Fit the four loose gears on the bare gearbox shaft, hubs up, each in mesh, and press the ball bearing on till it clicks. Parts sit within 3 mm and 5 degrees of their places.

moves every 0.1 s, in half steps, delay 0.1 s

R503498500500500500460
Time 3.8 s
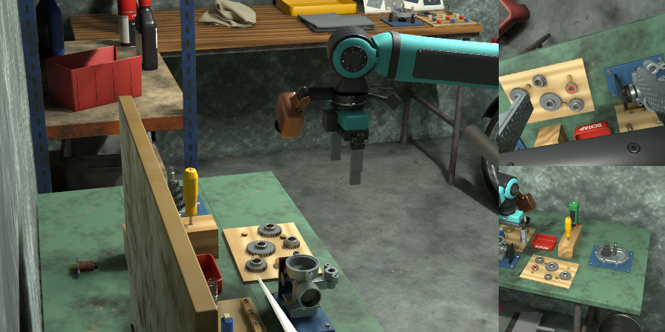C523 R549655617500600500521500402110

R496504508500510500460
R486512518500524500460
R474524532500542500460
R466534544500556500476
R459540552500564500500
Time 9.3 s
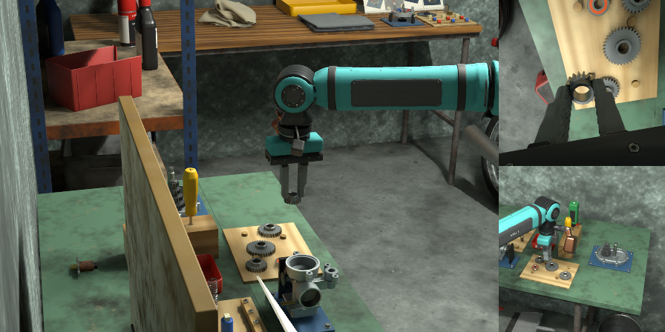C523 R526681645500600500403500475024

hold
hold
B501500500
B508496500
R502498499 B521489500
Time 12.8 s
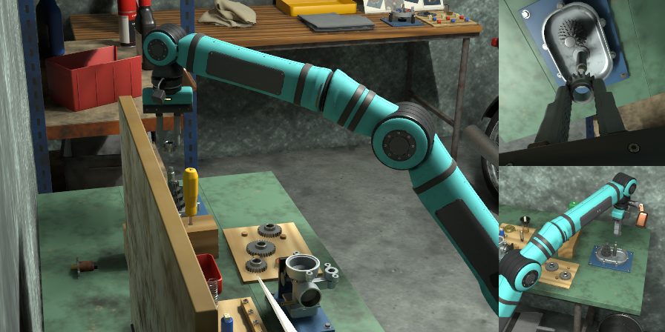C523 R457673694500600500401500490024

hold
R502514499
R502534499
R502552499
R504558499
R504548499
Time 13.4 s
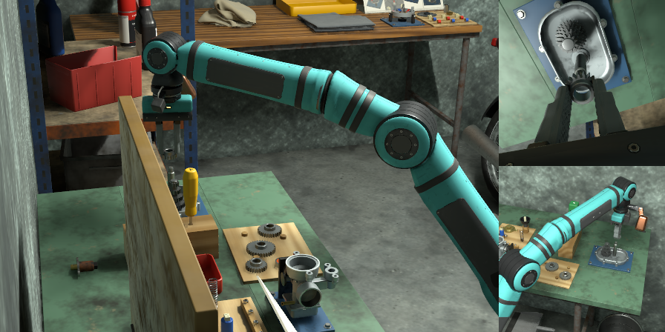C523 R457679694500600500401500490024

R504538499
R502528499
R502524499
R502522499
R503524498
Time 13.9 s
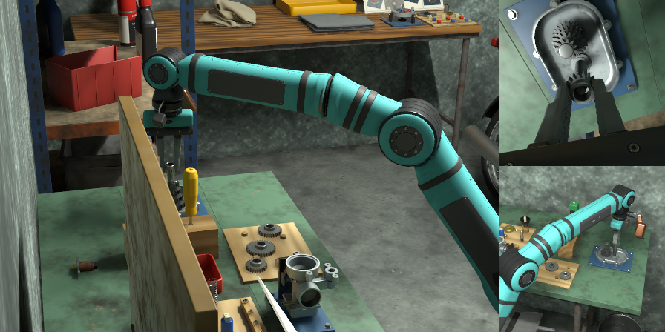C523 R457687695500600500401500490024

R503526498
R499534498
R500530497
R499530498
R499530498
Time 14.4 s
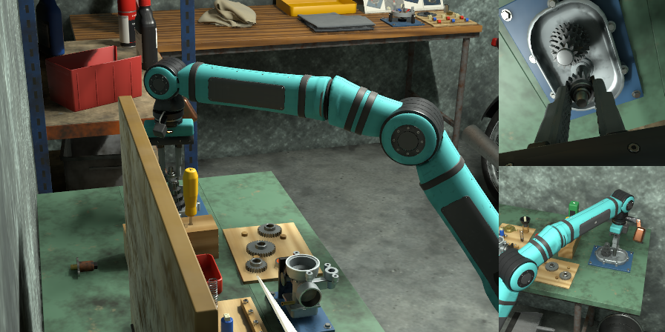C523 R457693694501600500401501490024

R499532498
R499530498
R499530498
R499530498
R499526498
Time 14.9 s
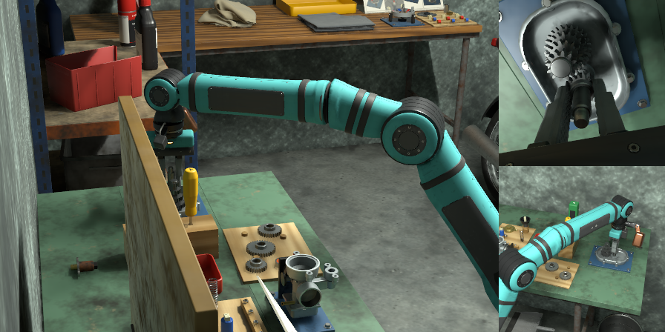C523 R457699694501600500401501490024

R499522498
R499520498
R499512498
hold
hold
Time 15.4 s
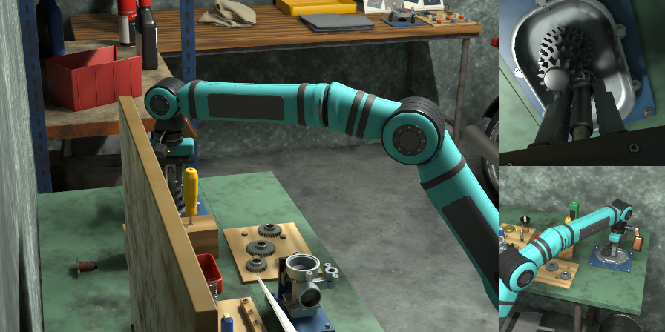C523 R457704694501600500401501490024

R502496499500500500500
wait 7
R502496499500500500518
hold
hold
hold
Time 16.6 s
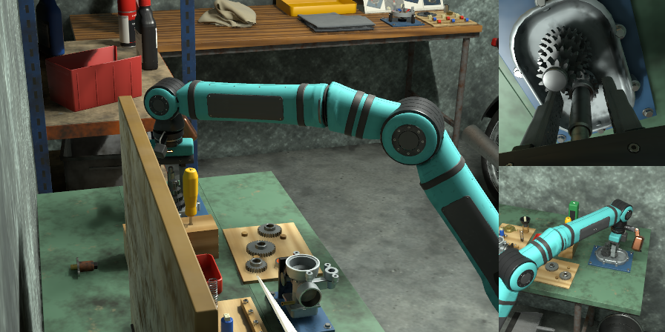C523 R457704694501600500401501490042

hold
R502484499501500502500
R502466499500500503500
R500434497
R502400499
R505376494
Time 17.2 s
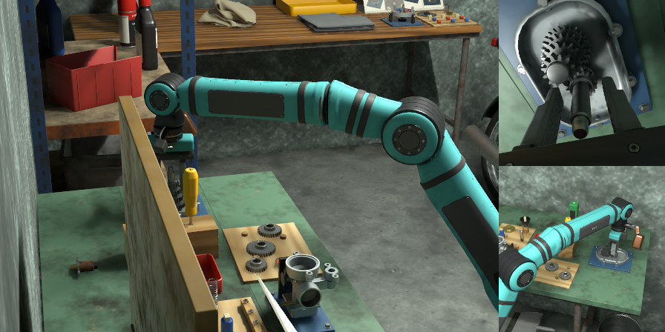C523 R457700694500600500401500490042

R515364486500498500500
R534376466500496500500
R557404443500494500500
R579438419500494500500
R594468403500494500500
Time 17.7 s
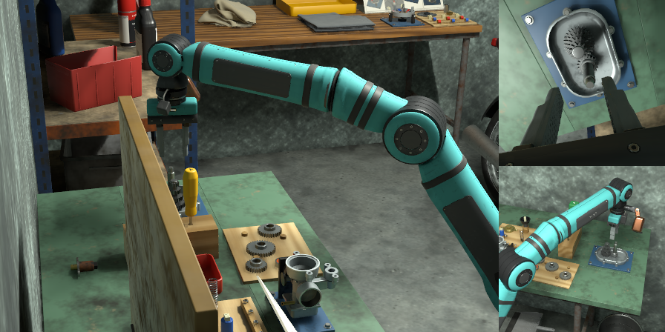C523 R461676690500600500401500488042

R603490394500494500500
R603500391500494500500
R603504388500492500500
R601506385
R596508381500494500500
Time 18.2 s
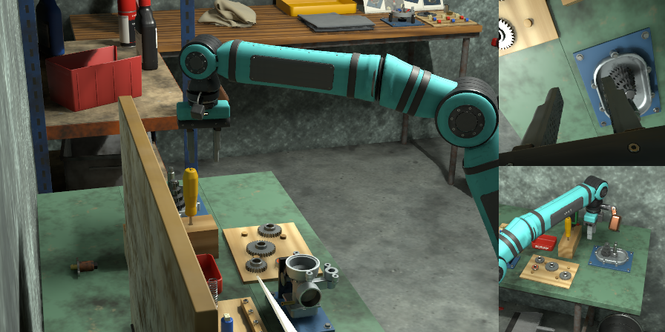C523 R480674670500600500401500484042

R592510379500494500500
R582512374500492500500
R576516369499492498500
R566524369499492498500
R556538369499494498500
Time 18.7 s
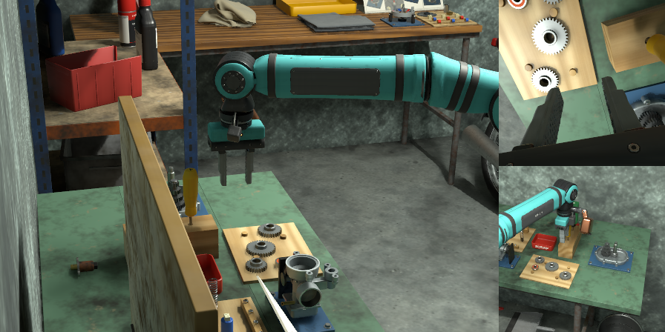C523 R497676645500600500402500479042

R545558385500494500500
R534582406500494500500
R524588436
R514578462
R507552482
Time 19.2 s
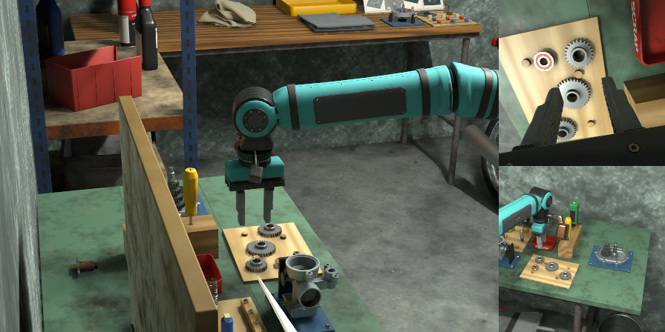C523 R506689624500600501403500475042

R505528494
hold
hold
hold
R502500499
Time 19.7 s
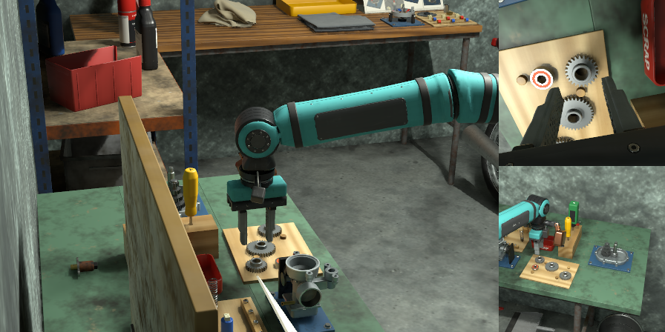C523 R507696622500600500403500475042

R502516499
R502536499
R502552499
R502558499
R502550499
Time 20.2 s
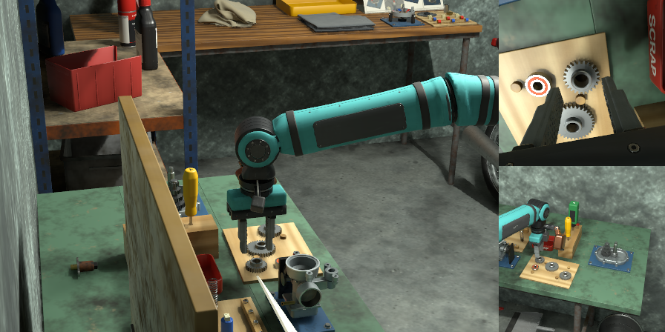C523 R507702621500600500403500475042

R503538500
hold
R503508500
hold
R502500499498500501460
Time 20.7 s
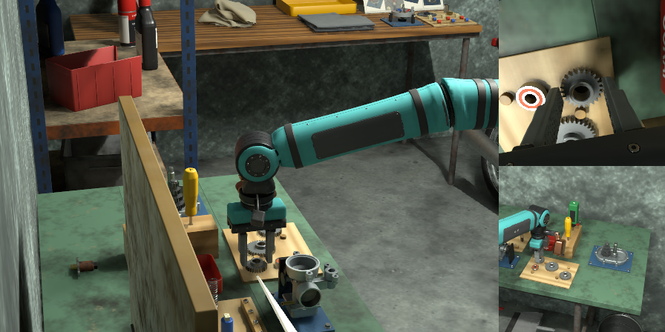C523 R507708622500600500403500475042

R502498499498500501460
R502498499500500500464
hold
R502494499
R500484500
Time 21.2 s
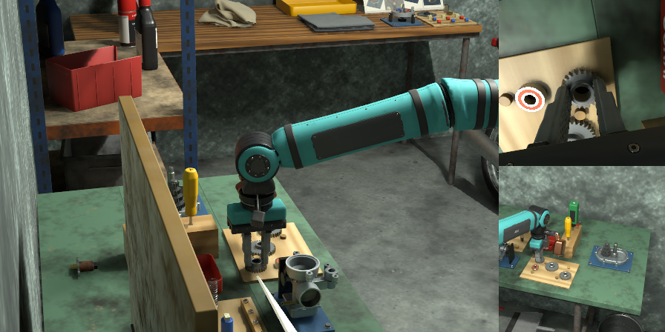C523 R507709621500600500403500475025

R501470502
R503454500
R503442500
R502444499
R502454499
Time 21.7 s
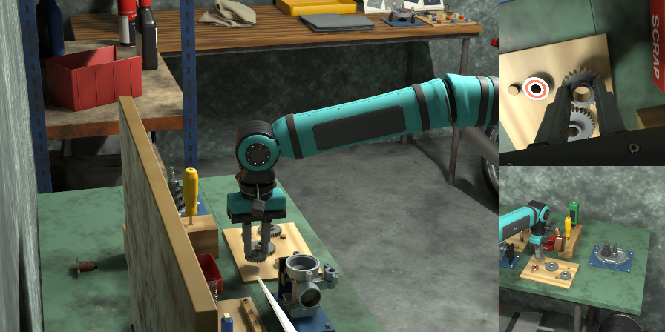C523 R507702622500600500403500475025

R502472499
hold
R503492500
hold
hold
hold
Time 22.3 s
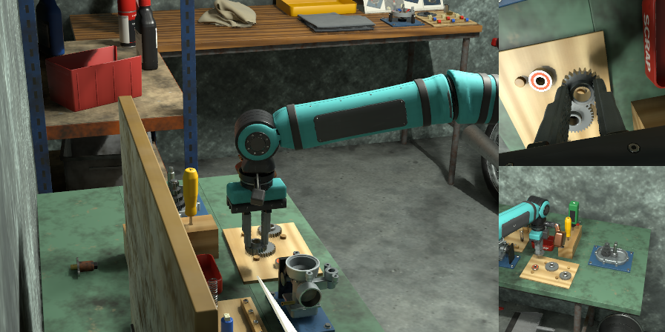C523 R507697622500600500403500475025

R501478502
R501456504
R496428518
R491408534
R482408562
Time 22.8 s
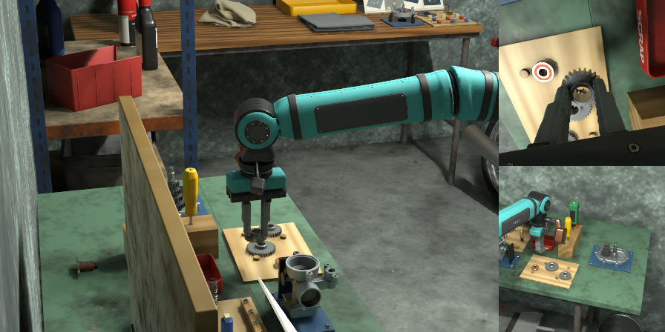C523 R506690623500600500403500475025

R472418589
R463440609
R454458621500502500500
R445470623
R437478621
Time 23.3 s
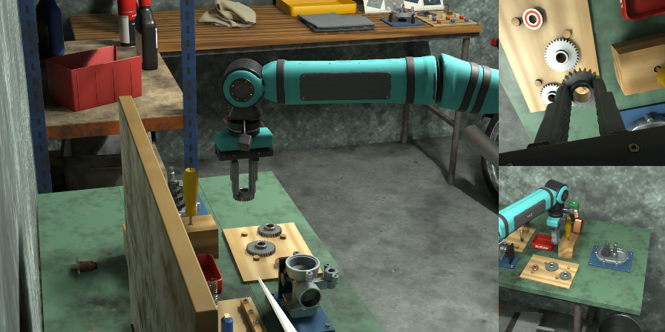C523 R499677642500600499403500475025

R430482616
R424484614
R418486610
R413488607501502502500
R411490604
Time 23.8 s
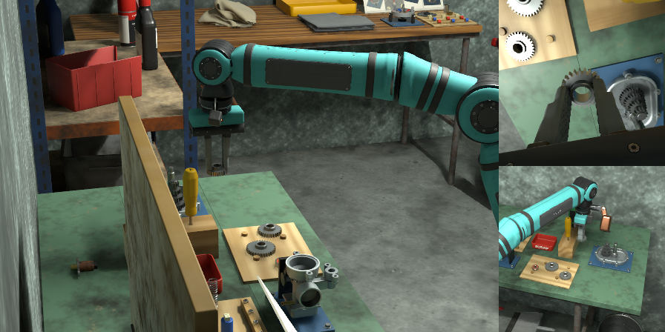C523 R484674666500600499403500476025

R409490602
R408494601
R409502598
R419522585500502500500
R433542571
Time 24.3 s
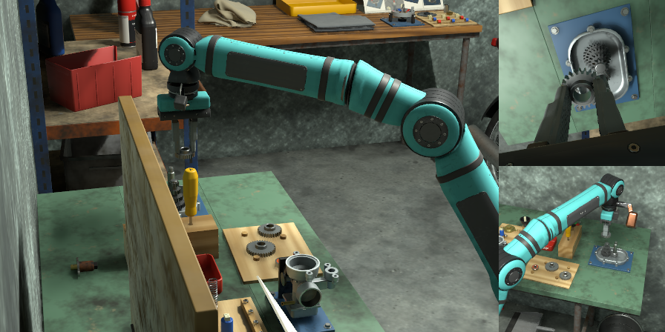C523 R465673686500600500403500476025

R457550546
R477548525
R492530509
hold
hold
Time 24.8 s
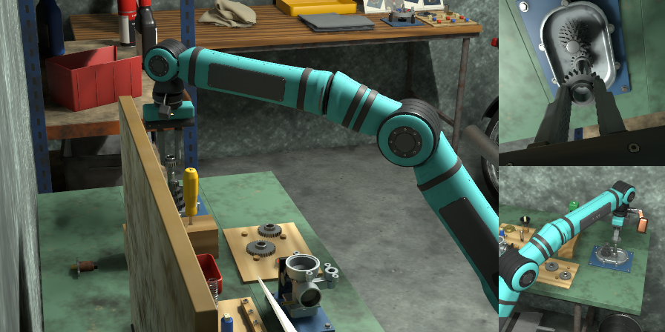C523 R457682694500600499403500477025

hold
hold
R502506499
R503516500
R503522500
R504524499
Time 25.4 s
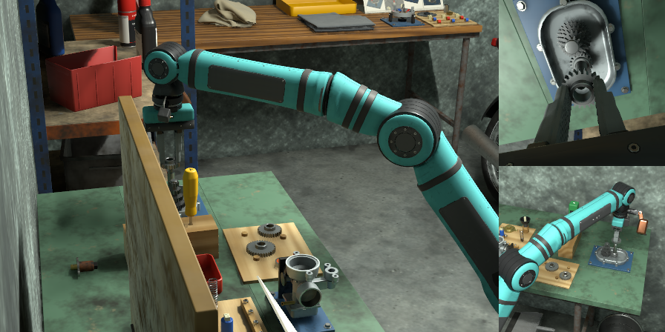C523 R457684694500600499403500477025

R503524498
R503526498
R502528499
R502532499
R502532499
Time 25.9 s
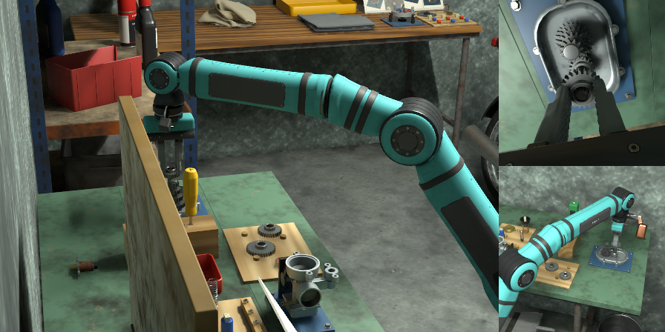C523 R457690694500600500403500477025

R502532499501500502500
R502530499
R502528499
R502524499
R502522499
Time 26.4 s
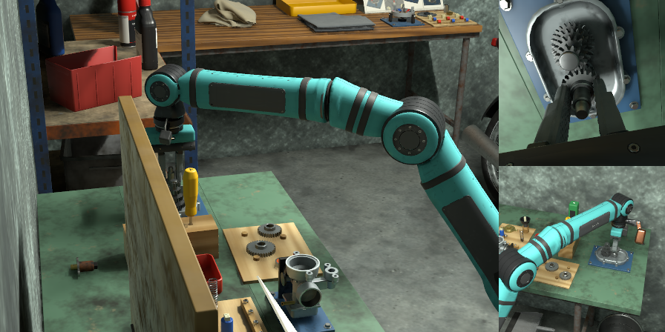C523 R457697694500600500403500477025

R502512499
hold
hold
hold
R502498499500500500518
hold
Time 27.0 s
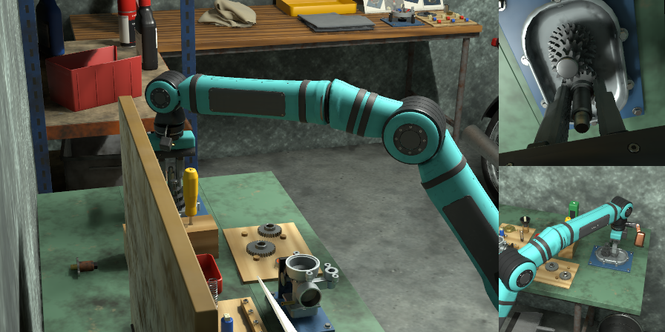C523 R457700694500600500403500477025

hold
hold
R503486498
R503468498
R502438499
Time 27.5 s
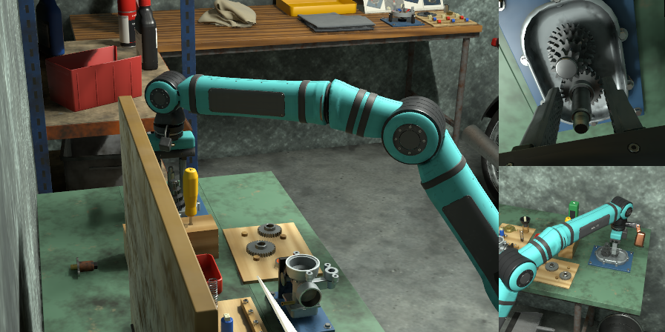C523 R457700694500600500403500477043

R502406499
R511384494
R525378486
R548396471500498500500
R578428453
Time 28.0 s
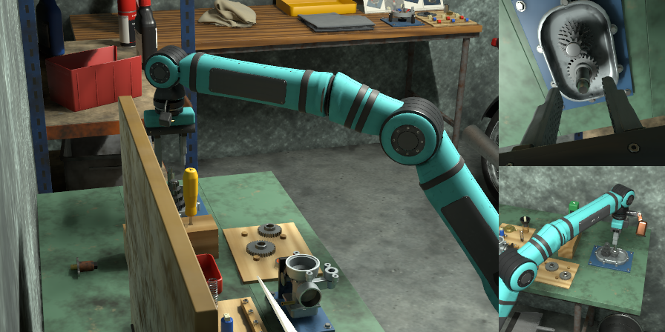C523 R458683694500600500403500477043

R601460441
R616488431
R622504426500498500500
R624514425
R625518427
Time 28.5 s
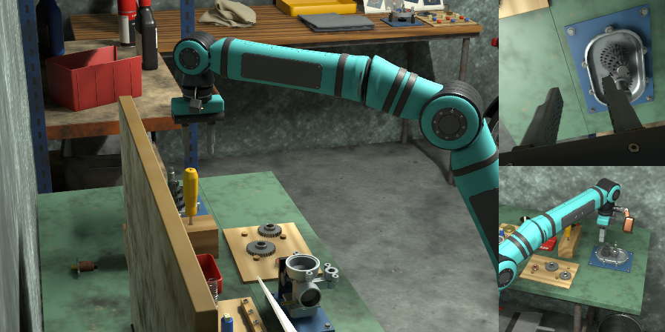C523 R477675683500600500403500476043

R625520427
R624528428500498500500
R619540429
R610556436
R593572447
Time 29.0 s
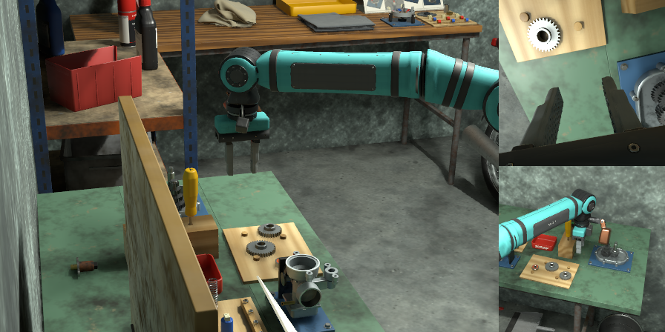C523 R501680668500600500403500475043

R570576459
R543570474
R523550487
R511528494
hold
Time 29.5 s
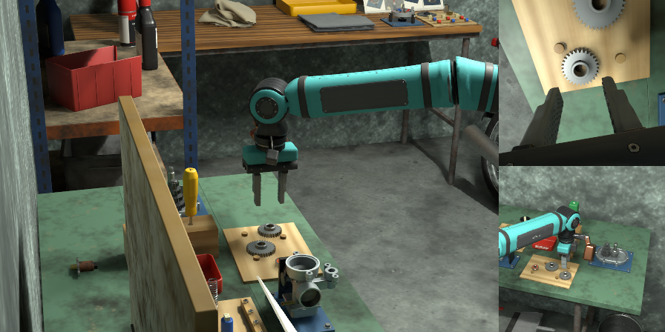C523 R514694661500600500403500475043

hold
hold
R502516499
R502536499
R500554500
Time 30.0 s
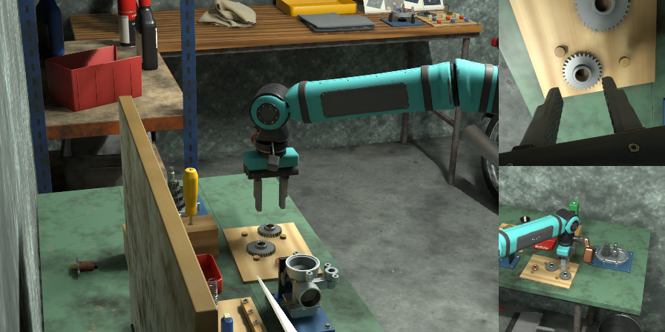C523 R515697660500600500403500475043

R500558500
R502550499
R502536499
R503520498
hold
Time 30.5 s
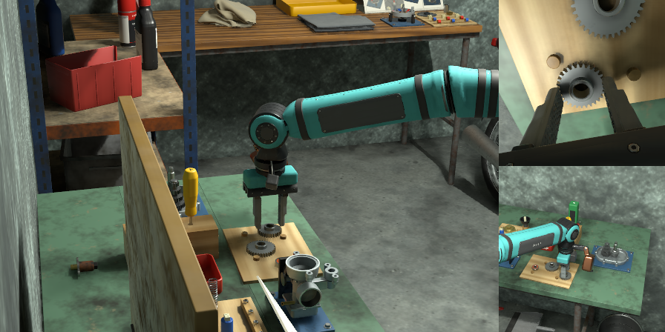C523 R514708661500600500403500475043

hold
R502498499500498500460
R502496499500498500460
R502496499500500500460
hold
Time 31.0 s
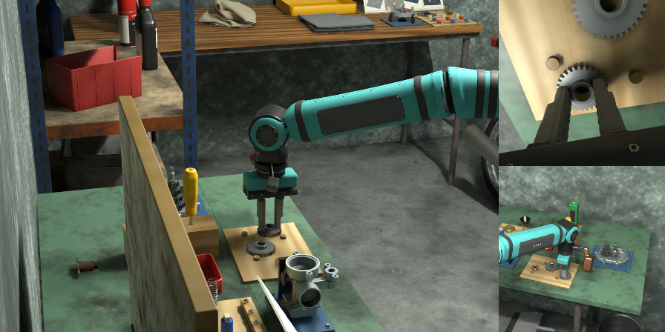C523 R514709661500600500403500474025

hold
R502484499
R502470499
R502452499
R502442499
R502444499
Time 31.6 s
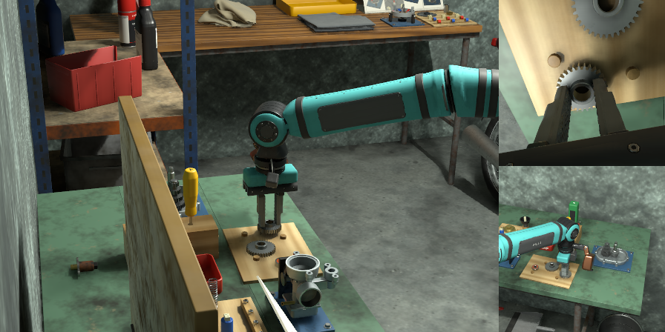C523 R514705660500600500403500475025

R503454500
R502470499
hold
R503492498
hold
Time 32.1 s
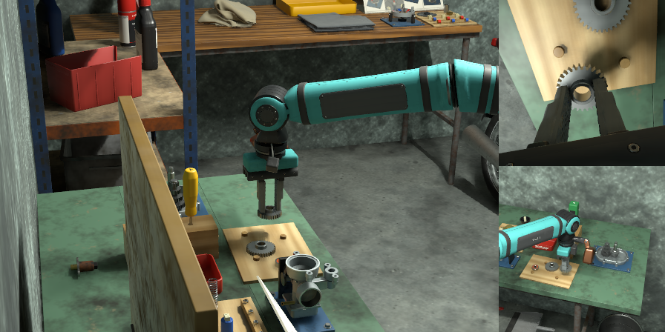C523 R514697661500600500403500475025

hold
hold
R500478500
R495458504
R480432513
R460418523
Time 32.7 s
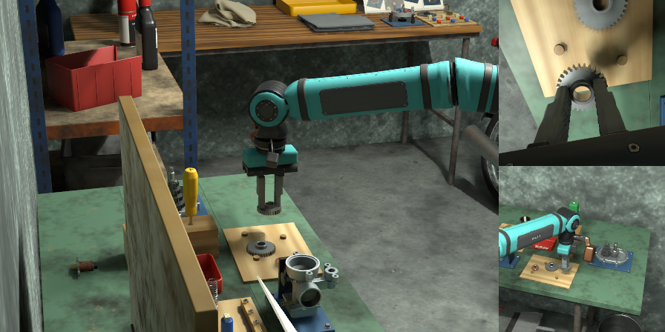C523 R514694661500600500403500475025

R435418537
R416426549
R401440558
R393452564
R389464565
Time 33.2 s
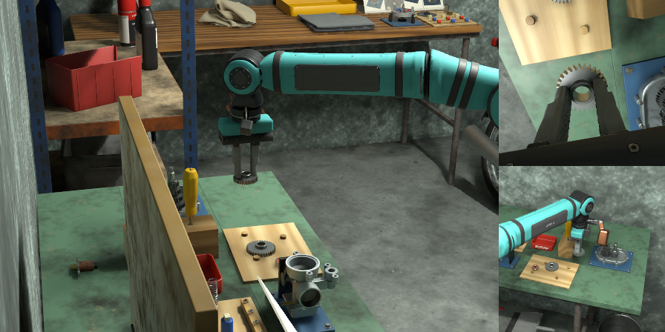C523 R499679670500600500403500475025

R387472566
R387478566
R385480568501498502500
R387484569
R390492567
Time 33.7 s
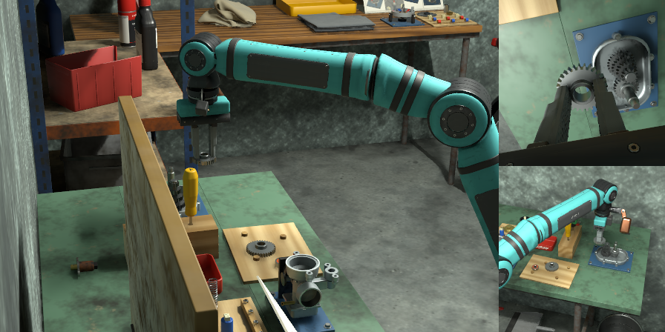C523 R475674684500600500403500474025

R401512558
R420534546
R449544529
R475544517
R492528506
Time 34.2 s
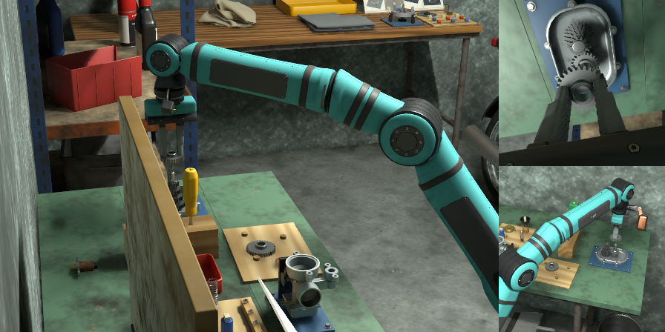C523 R458680694500600500404500474025

hold
hold
hold
hold
hold
R502504499
